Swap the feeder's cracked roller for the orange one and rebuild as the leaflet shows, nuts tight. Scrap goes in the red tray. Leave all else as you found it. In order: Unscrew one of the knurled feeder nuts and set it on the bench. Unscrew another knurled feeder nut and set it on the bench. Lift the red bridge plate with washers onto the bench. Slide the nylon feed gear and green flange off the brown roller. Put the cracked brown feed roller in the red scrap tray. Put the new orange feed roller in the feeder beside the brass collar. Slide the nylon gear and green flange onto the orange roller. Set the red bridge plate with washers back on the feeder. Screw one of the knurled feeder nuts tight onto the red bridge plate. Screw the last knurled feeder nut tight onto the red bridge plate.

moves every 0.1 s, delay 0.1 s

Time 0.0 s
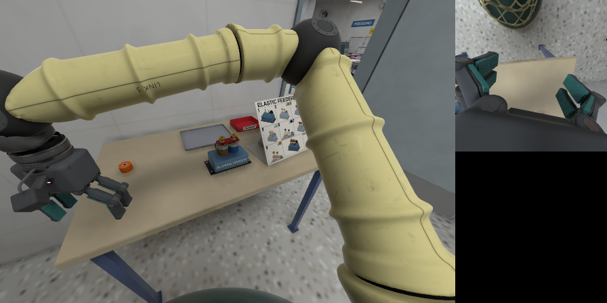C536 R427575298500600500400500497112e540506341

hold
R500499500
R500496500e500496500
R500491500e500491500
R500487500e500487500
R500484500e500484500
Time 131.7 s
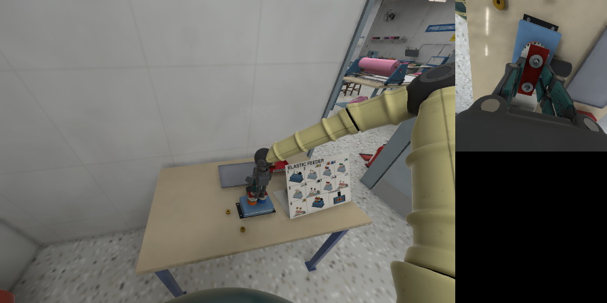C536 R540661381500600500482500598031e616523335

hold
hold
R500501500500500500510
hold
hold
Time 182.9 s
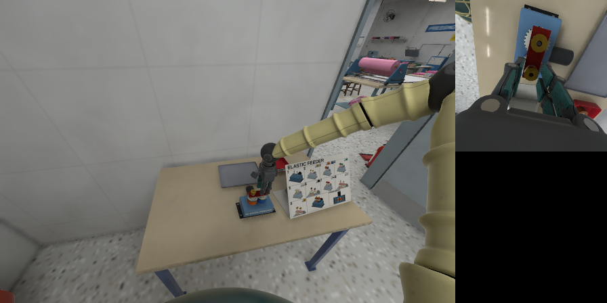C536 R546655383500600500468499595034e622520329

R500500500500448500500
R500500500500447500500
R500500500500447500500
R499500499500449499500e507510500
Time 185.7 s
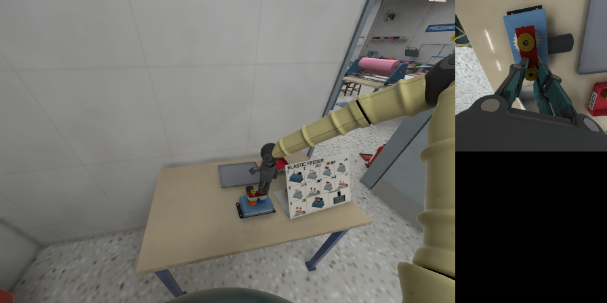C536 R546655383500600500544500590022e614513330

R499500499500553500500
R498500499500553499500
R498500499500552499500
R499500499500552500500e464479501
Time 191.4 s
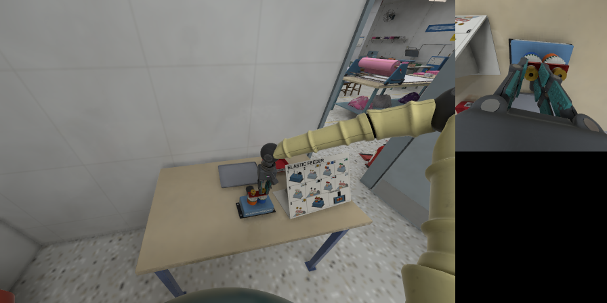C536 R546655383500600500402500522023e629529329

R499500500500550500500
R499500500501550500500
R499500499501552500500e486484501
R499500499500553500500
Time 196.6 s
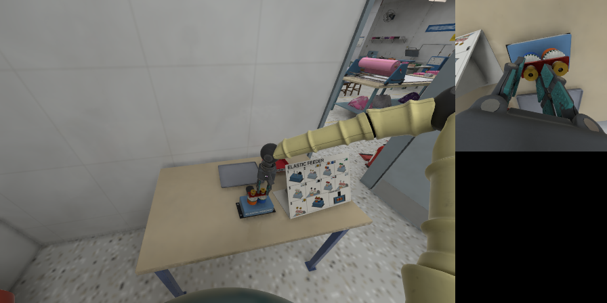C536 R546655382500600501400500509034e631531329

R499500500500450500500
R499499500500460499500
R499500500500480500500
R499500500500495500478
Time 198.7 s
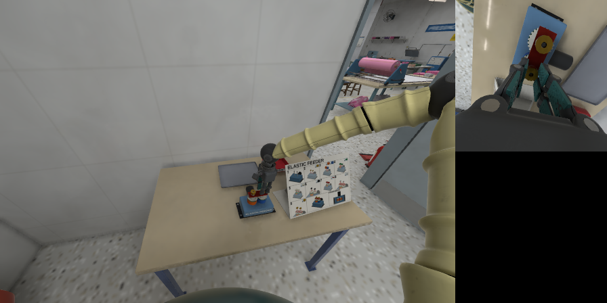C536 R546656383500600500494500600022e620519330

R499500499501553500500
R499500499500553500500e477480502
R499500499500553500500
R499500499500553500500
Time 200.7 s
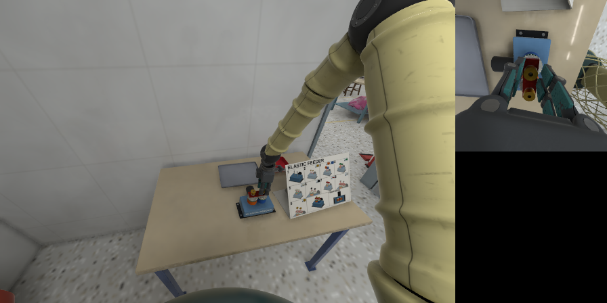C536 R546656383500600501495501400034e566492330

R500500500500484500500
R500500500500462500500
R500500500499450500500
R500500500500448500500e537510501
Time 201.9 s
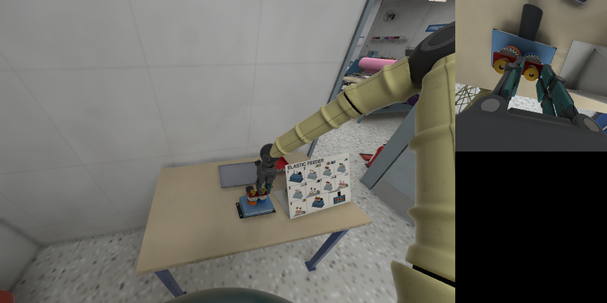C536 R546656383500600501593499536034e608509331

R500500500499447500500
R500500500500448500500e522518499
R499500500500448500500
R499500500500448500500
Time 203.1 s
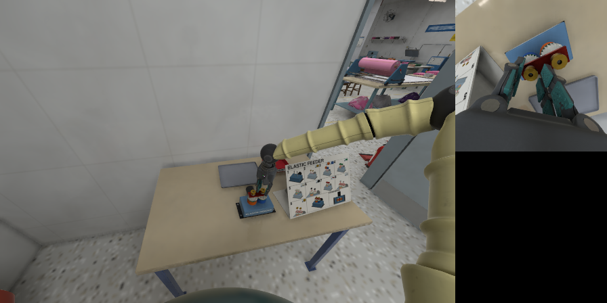C536 R546656383500600500407500536034e631531329

R499500500500450500500
R499500500500450500500
R499500499500460500500
R500500499500480500500
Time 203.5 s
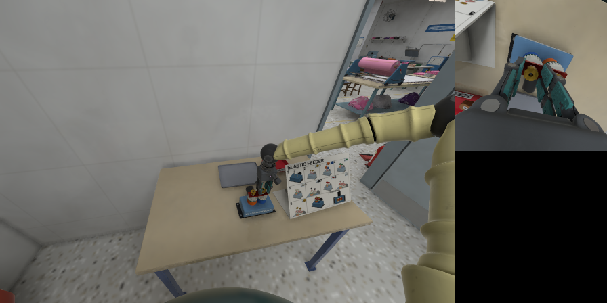C536 R546656382500600500407500464034e634535329

R500499500500495500478
hold
hold
hold
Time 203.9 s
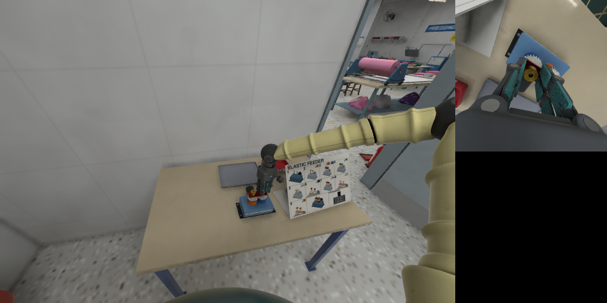C536 R546656382500600500411500454024e634535328

hold
hold
R499500500500522500500
R499500500500543500500e490489502
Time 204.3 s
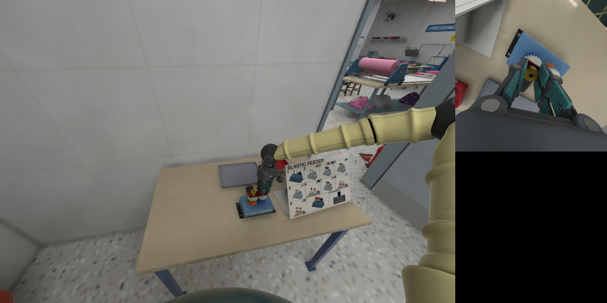C536 R546656382500600500406500467023e633535329

R498500500500550500500
R499500500500551500500
R499500500500551500500
R499500500500551500500
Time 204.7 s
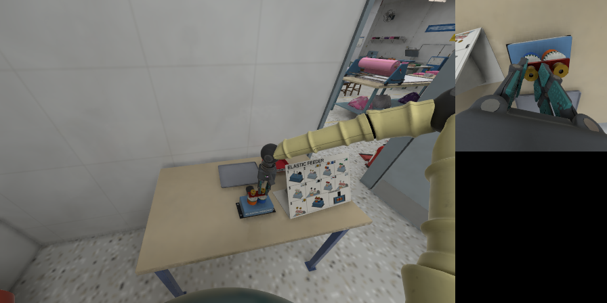C536 R546656382500600500409500542023e629529329

R499500500500551500500
R499500500500551500500
R499500500500551500500
R499500500500551500500
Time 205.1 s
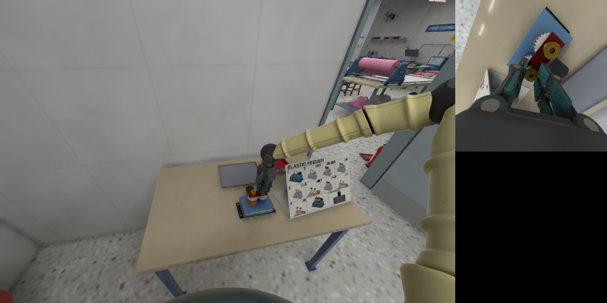C536 R546656383500600500465500594023e625524330

R499500500500551500500e484483501
R499500500500553500500
R499500500500553500500
R499500500500553500500
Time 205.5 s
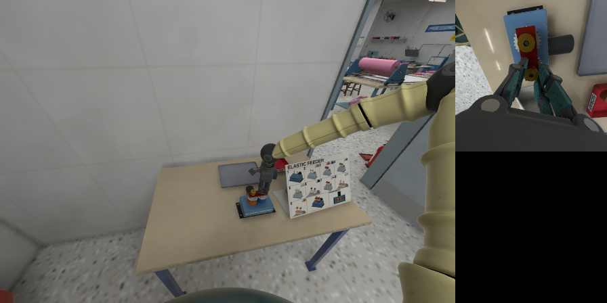C536 R546656383500600500543500590023e618517330

R499500499500554500500e475479502
R499500499500554499500
R499500499500553499500
R499500499500553500500
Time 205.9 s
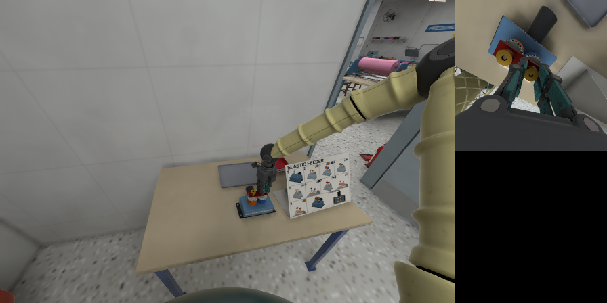C536 R546656383500600500595500530023e607509331

R499500499500551500500e466480501
R499500499500548499500
R498500500500544499500
R498500500500537499500
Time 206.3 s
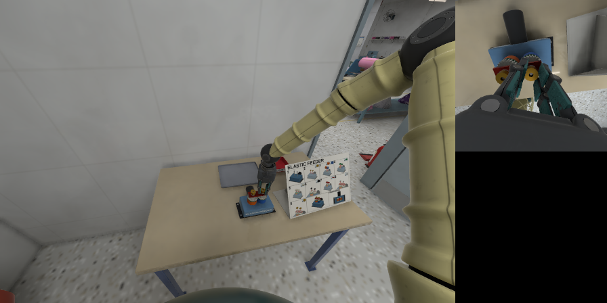C536 R546656383500600500591500458022e593501331

R499500500500530500500
R499499500500524500500
R499499500500516500500
R499499500500508500500
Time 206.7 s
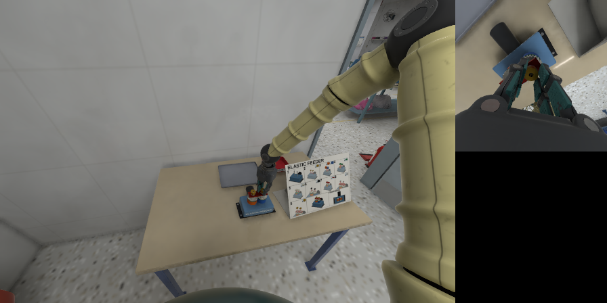C536 R546656383500600500571500430023e586498331

hold
hold
R498499500500502500510
hold
hold
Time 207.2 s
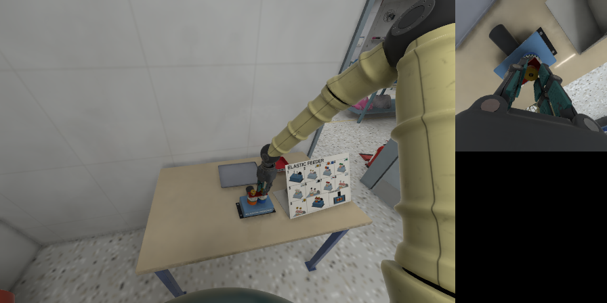C536 R546656383500600500570500428030e585497331

R500500500
R501496499
R500489499
R499479495500494500536
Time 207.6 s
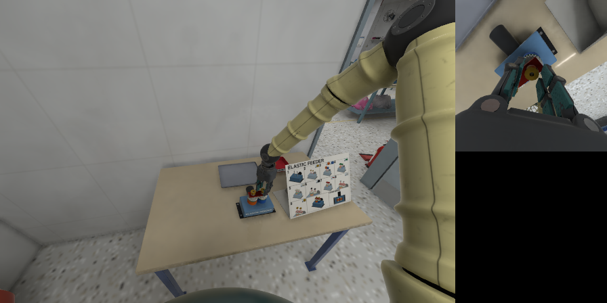C536 R546655382500600500569500428033e586496329

R499470486500484500500e517483478
R499467474500473500500
R497469460500463500500
R497474454500458500500
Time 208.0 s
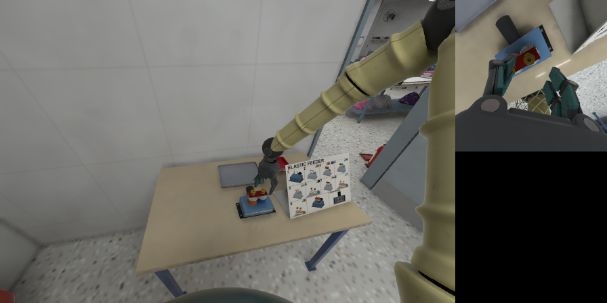C536 R546642374500600501588501452069e597488318

R498479456499458500500
R498485465499462499500
R498491476499468500500
R498496486499479500500
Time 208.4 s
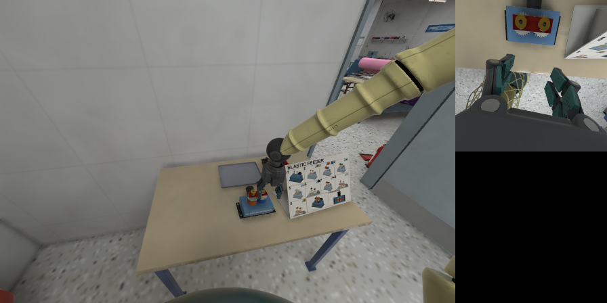C536 R545634357500600501599500511069e611488308

R499498495499491500500
hold
hold
hold
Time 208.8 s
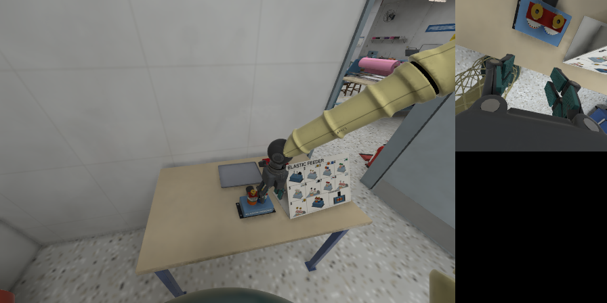C536 R544633354500600500597500524069e613488307

hold
hold
hold
hold
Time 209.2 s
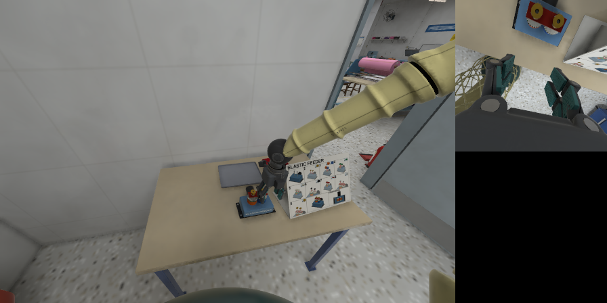C536 R544633354500600500597500524069e613488307

hold
hold
hold
hold
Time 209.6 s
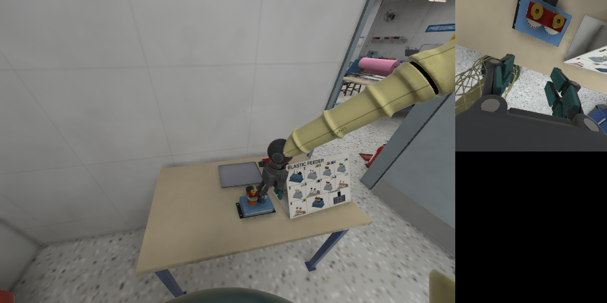C536 R544633354500600500597500524069e613488307

done
